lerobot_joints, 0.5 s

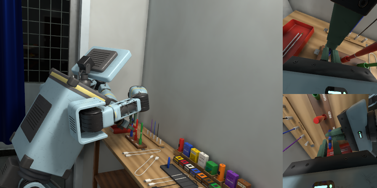R joints 127 -9 -97 59 -80 87 -9, 537 103 128, 1 0 -100, -97 24 -1, 18. L joints 133 21 -128 124 28 -81 125, 537 104 76, 83 4 -56, 5 -100 -1, 9. Torso joints 376. Base. Camera -399 -1254 678, 58 79 -21, 82 -57 9
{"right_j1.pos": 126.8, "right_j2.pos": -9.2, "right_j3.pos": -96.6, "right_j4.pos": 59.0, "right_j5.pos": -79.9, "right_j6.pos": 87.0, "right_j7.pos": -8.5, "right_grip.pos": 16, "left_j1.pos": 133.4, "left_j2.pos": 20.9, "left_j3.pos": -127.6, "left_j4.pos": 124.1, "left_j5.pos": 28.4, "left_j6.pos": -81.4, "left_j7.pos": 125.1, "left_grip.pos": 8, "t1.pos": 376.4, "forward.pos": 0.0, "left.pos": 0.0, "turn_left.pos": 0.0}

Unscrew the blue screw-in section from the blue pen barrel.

{"right_j1.pos": 129.1, "right_j2.pos": -9.6, "right_j3.pos": -100.5, "right_j4.pos": 58.8, "right_j5.pos": -75.5, "right_j6.pos": 84.8, "right_j7.pos": 52.7, "right_grip.pos": 16, "left_j1.pos": 133.4, "left_j2.pos": 20.9, "left_j3.pos": -127.6, "left_j4.pos": 124.0, "left_j5.pos": 28.5, "left_j6.pos": -81.3, "left_j7.pos": 125.0, "left_grip.pos": 0, "t1.pos": 376.1, "forward.pos": 0.0, "left.pos": 0.1, "turn_left.pos": 0.0}
